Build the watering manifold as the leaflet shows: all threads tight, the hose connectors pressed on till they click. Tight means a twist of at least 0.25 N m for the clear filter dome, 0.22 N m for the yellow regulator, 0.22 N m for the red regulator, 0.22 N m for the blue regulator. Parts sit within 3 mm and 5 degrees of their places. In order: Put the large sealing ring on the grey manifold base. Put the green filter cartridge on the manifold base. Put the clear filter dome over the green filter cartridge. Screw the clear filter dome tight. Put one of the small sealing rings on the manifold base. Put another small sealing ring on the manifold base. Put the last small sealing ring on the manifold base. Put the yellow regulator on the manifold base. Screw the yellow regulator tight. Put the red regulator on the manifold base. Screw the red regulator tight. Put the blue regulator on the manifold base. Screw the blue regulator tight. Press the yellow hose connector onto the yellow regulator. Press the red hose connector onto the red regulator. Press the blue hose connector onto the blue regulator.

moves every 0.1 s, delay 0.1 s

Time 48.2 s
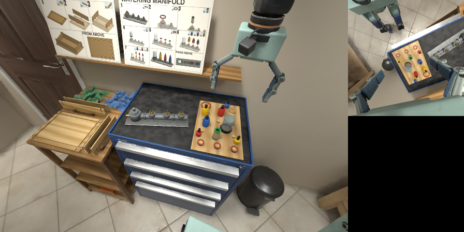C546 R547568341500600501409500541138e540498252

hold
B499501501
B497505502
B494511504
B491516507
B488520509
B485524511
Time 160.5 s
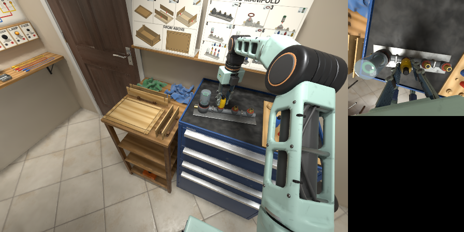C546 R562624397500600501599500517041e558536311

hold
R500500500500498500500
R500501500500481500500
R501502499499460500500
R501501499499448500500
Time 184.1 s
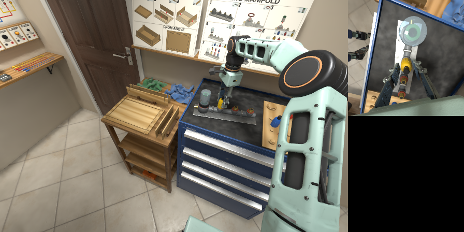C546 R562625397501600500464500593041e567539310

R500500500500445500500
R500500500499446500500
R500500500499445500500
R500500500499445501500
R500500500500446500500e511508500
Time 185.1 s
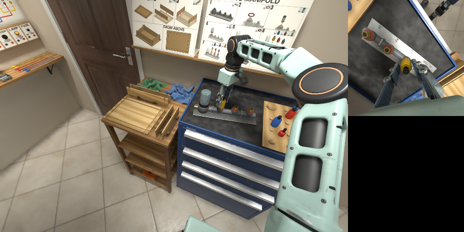C546 R562625397501600500437501422041e576546310

R500500500500446500500
R500500500500446500500
R500500500499444500500
R500500500499445500500e506510502
R500500501500445500500
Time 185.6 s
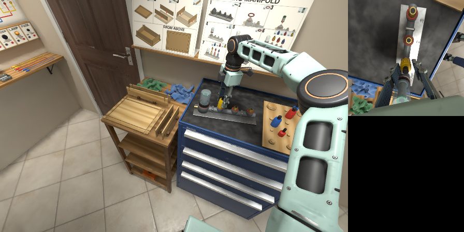C546 R562625397500600500536500407041e580551311

R500500500500445500500
R499500500500446500500
R500500500500446500500e506509501
R501500500500463500500
R500501500500486500500
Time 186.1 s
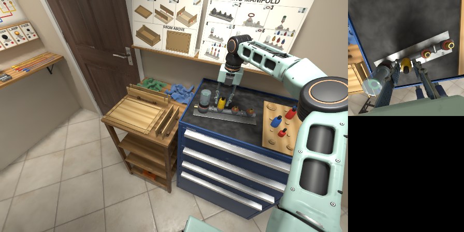C546 R562625397500600500596500473041e582555311

hold
R499500500500501500485
hold
R500499500500500500500
hold
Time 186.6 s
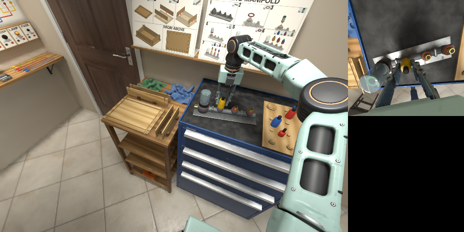C546 R562625397500600500597500475033e582555311

R500500500500501500500
R500500500500516500493
R500500500500535500504
R500500500500545500500
R500500500500547500500e497495499
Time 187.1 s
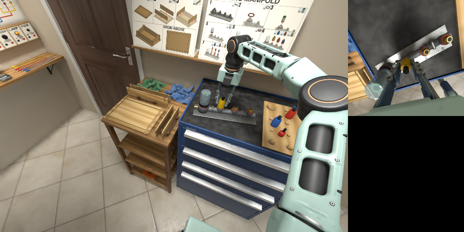C546 R562625397500600500577500436032e581553311

R500500500500547500500
R500500500500546500500
R500500500501546500500
R500500500501547500500e497494499
R500500500501547500500
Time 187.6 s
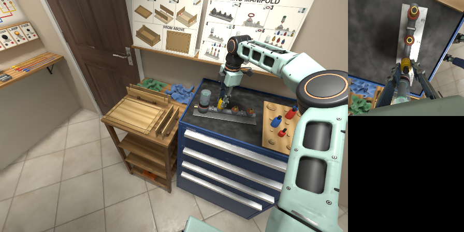C546 R562625397500600500499500400032e579550311

R500500500501547500500
R500500499501546499500e496493499
R500500499500545499500
R500500499500541500500
R500500499500534500500
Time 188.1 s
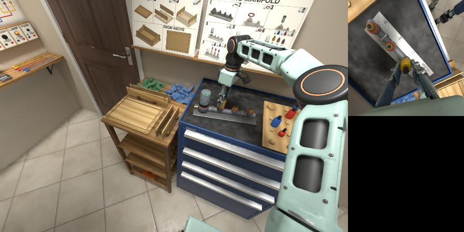C546 R562625397500600500424500435032e576546311

R500500499500531499500
R500500499500530499500
R500500500500520500500e500499499
R500500500500509500500
hold
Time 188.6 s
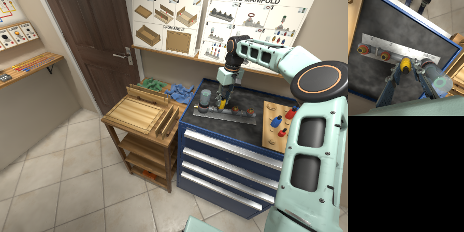C546 R562625397501600500405501469032e574545310

hold
R500500500500501500515
R500500500500501500509
hold
hold
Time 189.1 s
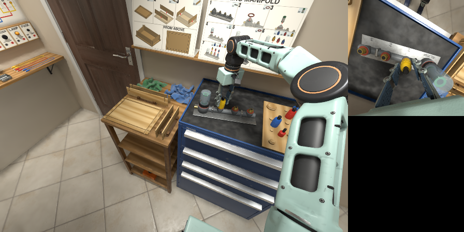C546 R562625397501600500405501470041e574545311

R500499500500494500500
R500499500500478500500
R500500500500464501500
R500501500500459501500
R501500500500459500500e507507500
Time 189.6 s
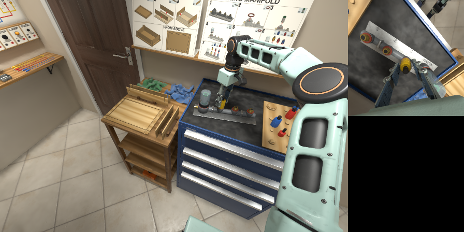C546 R562625397500600500428500431041e576546310

R501499500500459499500
R501498500500465499500
R504495500499478499500
R510492499499489498508
R519492497499491495500
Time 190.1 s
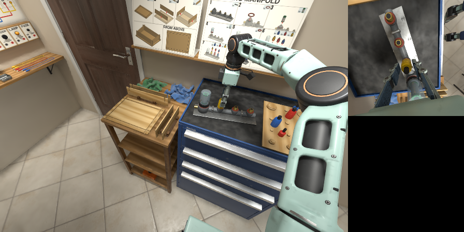C546 R565622396503600500474501403047e578547310

R528494496498490492500
R533497496498488490500
R535499497499486489500e506497495
R536498496499485488500
R536498496500486489500
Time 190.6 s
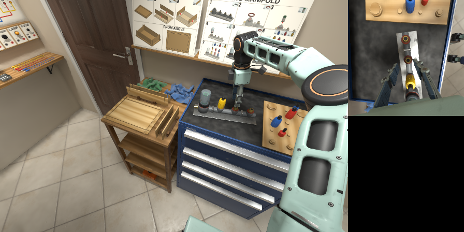C546 R582621394521598500497501400049e580545308

R536499496501486489500
R536500496501486489500
R535499496502486489500
R535499497502486489500e513489482
R536498496503486489500e514490481
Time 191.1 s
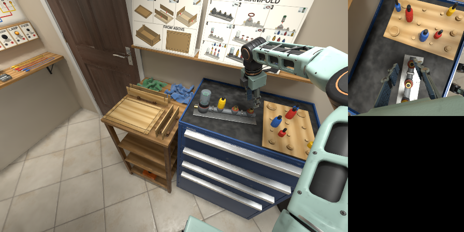C546 R602620392539591510524501403049e586539300

R536499496503486490500e514488478
R535498496504485490500e513487477
R535499497505485490500e513488476
R536499497506486490500e512489476
R535499497506486491500e512490476
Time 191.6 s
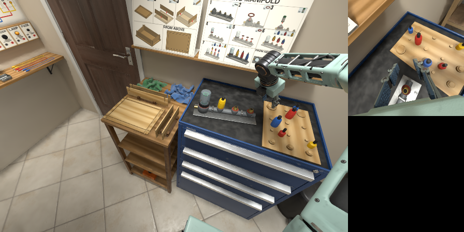C546 R621620390551581530549501413049e592533287

R534499496506486491500e512492475
R535498496507486491500
R535498496507486492500
R535499497508485493500
R534499497508485493500e519505474
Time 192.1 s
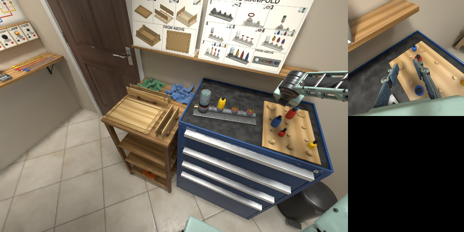C546 R643619388552565556573500432049e599530274

R533501497508486493500e524511474
R529503498508488494500
R521506498507491496500
R512509499504495498500
R505508500502497499500
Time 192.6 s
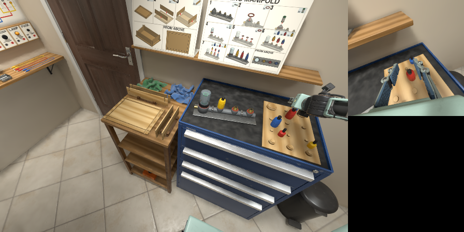C546 R654621386546555570583500445049e610538263

hold
R501501499
hold
hold
hold
R500505501
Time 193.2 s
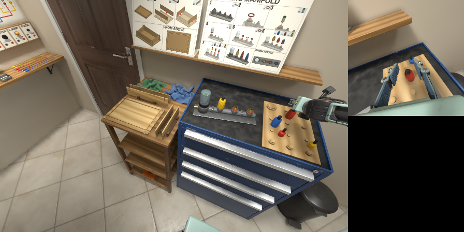C546 R654623386545554571584500446049e612540262

R500511500499501500500
R500518500
R499522500500500500500
R500524500
R500523500
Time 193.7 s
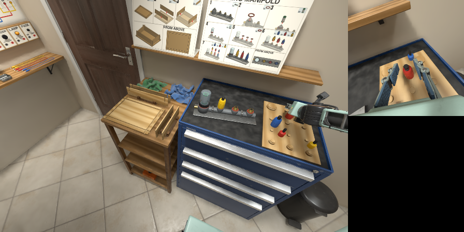C546 R654632386546555570584500445049e616547263

R500518500
R500513500
R500507500
hold
hold
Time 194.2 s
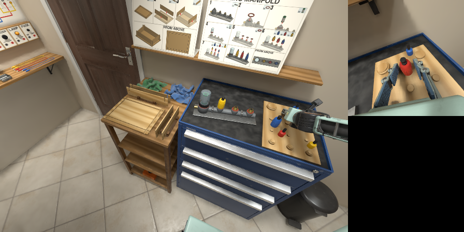C546 R654639386546555570584500445049e618552264

hold
hold
R500500500500500500472
hold
hold
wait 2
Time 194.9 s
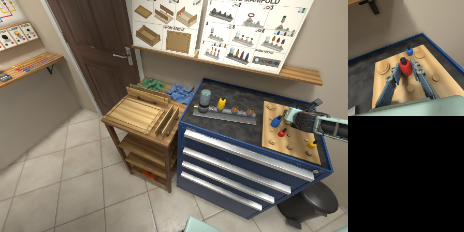C546 R654639386546555570584500445032e618552264

hold
R500497500
R500491500
R497482500e495488496
R491474500500499500500e491480495
